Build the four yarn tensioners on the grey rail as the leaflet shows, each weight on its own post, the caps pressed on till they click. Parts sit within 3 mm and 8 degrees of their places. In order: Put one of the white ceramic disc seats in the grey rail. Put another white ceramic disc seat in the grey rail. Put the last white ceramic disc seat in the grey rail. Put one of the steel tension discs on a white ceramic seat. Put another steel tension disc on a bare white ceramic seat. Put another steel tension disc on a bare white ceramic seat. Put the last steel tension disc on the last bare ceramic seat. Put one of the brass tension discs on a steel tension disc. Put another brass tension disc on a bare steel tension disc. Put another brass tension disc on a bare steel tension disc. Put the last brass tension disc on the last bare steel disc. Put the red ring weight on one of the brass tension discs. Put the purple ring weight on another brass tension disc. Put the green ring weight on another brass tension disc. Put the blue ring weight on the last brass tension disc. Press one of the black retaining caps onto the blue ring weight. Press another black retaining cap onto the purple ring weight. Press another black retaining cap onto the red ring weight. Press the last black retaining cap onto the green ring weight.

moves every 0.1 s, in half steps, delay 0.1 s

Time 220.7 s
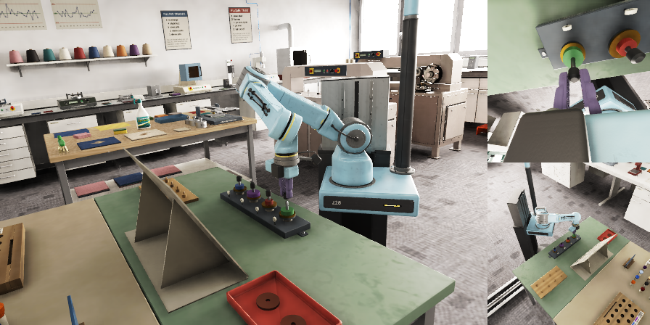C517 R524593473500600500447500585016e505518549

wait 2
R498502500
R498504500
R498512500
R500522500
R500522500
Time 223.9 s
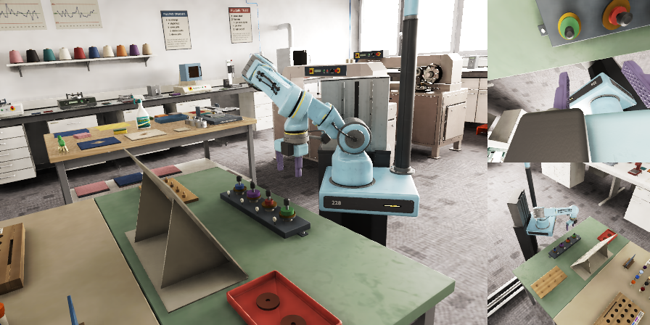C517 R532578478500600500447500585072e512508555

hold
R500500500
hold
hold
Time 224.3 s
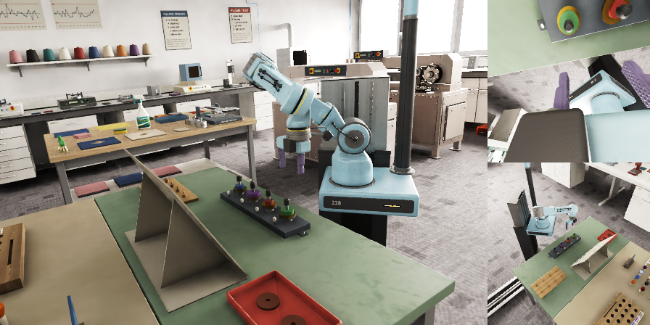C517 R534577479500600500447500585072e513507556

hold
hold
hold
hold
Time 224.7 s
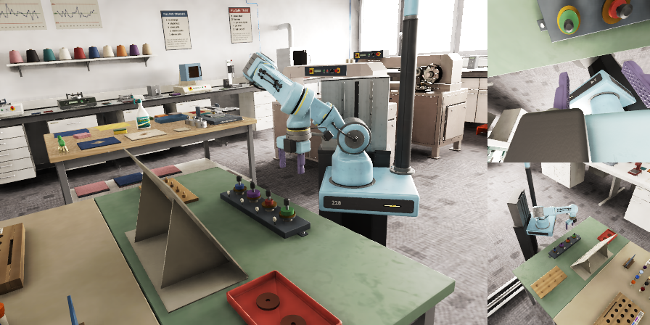C517 R534577479500600500447500585072e513507556

hold
hold
hold
hold
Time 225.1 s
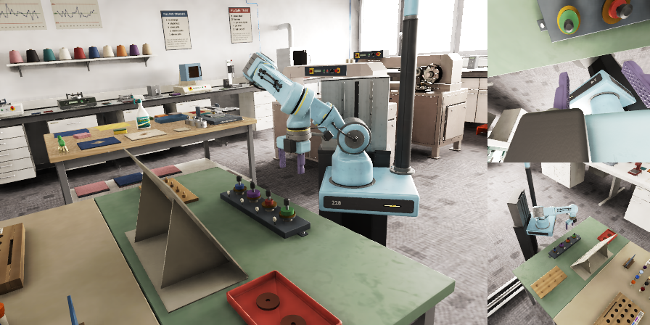C517 R534577479500600500447500585072e513507556

done
